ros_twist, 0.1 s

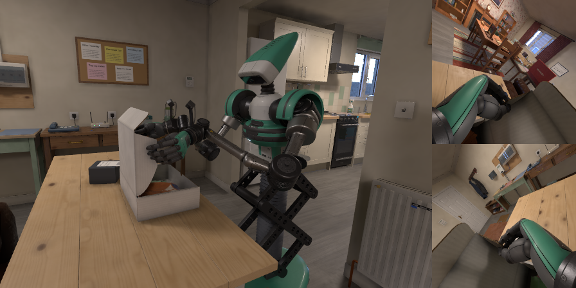R 641 -153 1029, 94 23 -25, 22 -97 -7, 0, tips 15 38 124, 21 53 126, 4 52 124, -12 52 121, -28 51 109. L 634 151 1031, 95 -17 -25, -16 -99 7, 0, tips 15 -36 124, 21 -50 124, 3 -50 126, -13 -50 121, -27 -56 109. Base. Camera 807 875 1205, -47 -86 -21, -88 48 3

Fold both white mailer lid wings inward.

right_twist: {linear: {x: -0.029, y: -0.005, z: -0.005}, angular: {x: 0.06, y: -0.08, z: 0.05}}
right_gripper: {position: 0.000}
right_thumb: {thumb_x: 0.000, thumb_y: 0.000, thumb_z: 0.000}
right_index: {index_x: 0.000, index_y: 0.000, index_z: 0.000}
right_middle: {middle_x: 0.000, middle_y: 0.000, middle_z: 0.000}
right_ring: {ring_x: 0.000, ring_y: 0.000, ring_z: 0.000}
right_little: {little_x: 0.000, little_y: 0.000, little_z: 0.000}
left_twist: {linear: {x: -0.031, y: -0.001, z: -0.008}, angular: {x: 0.05, y: -0.03, z: -0.06}}
left_gripper: {position: 0.000}
left_thumb: {thumb_x: 0.000, thumb_y: 0.000, thumb_z: 0.000}
left_index: {index_x: 0.000, index_y: 0.000, index_z: 0.000}
left_middle: {middle_x: 0.000, middle_y: 0.000, middle_z: 0.000}
left_ring: {ring_x: 0.000, ring_y: 0.000, ring_z: 0.000}
left_little: {little_x: 0.000, little_y: 0.000, little_z: 0.000}
cmd_vel: {linear: {x: 0.000, y: 0.000}, angular: {z: 0.00}}
